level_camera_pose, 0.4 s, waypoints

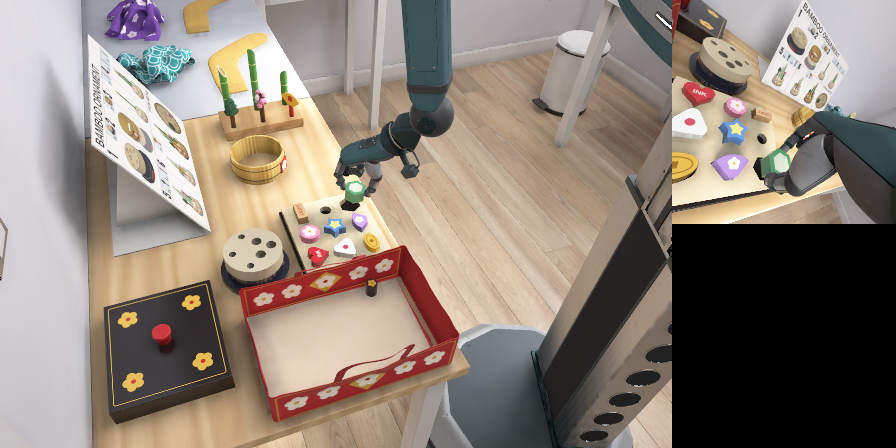R 42 702 799, -6 100 7, -95 -7 31, 22, tips 15 22 125, 15 72 126, 7 45 64. Base. Camera 780, 0 71 70, 100 0 0
R511676450494600507405493531022t500500500i500500500m500500500 B500500500

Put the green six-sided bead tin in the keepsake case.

R509680452501600502406500535006t501508498i501492498
